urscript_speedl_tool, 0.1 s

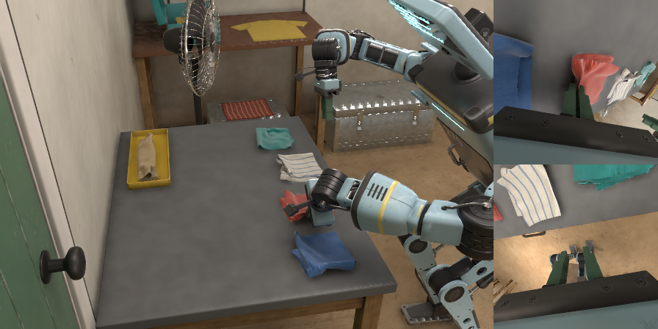R 246 680 1380, 6 97 -26, -16 26 95, 27. L 154 772 992, -10 79 60, -13 -61 78, 3. Base. Camera 1554, -1 53 85, 100 2 0

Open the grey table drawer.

speedl(in_tool([0.000, 0.000, 0.000, 0.00, 0.00, 0.00]), a=5) # right
rq_move(192) # right
speedl(in_tool([0.067, 0.003, -0.003, 0.00, 0.00, 0.00]), a=5) # left
rq_move(246) # left
set_base([-0.069, 0.000, 0.00])
